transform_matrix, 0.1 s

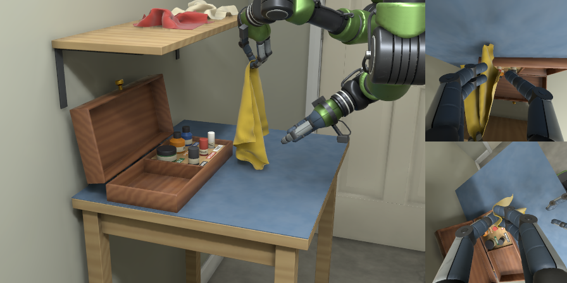R 425 -84 296, 11 -51 -85, -87 37 -33, 0, tips 0 -2 145, 12 4 146, -12 5 147. L 307 -14 120, 75 -19 -64, 24 97 0, 30, tips 0 24 145, 12 -23 147, -12 -23 147. Base. Camera 92 1270 559, 30 -90 -33, -95 -31 0
right matrix: -0.489 -0.865 0.108 0.425 -0.773 0.373 -0.513 -0.084 0.404 -0.335 -0.852 0.296; gripper: 0.000; thumb: 0.000 -0.002 0.145; index: 0.012 0.004 0.146; middle: -0.012 0.005 0.147
left matrix: -0.619 0.242 0.747 0.307 0.151 0.970 -0.188 -0.014 -0.771 -0.004 -0.637 0.120; gripper: 0.030; thumb: 0.000 0.024 0.145; index: 0.012 -0.023 0.147; middle: -0.012 -0.023 0.147
base: 0.000 0.000 0.000

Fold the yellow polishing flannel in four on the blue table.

right matrix: -0.579 -0.814 0.044 0.424 -0.708 0.476 -0.522 -0.084 0.404 -0.334 -0.852 0.298; thumb: 0.000 0.025 0.127; index: 0.012 -0.017 0.135; middle: -0.012 -0.018 0.134
left matrix: -0.636 0.122 0.762 0.311 0.081 0.993 -0.091 -0.030 -0.767 0.004 -0.641 0.117; index: 0.012 -0.024 0.147
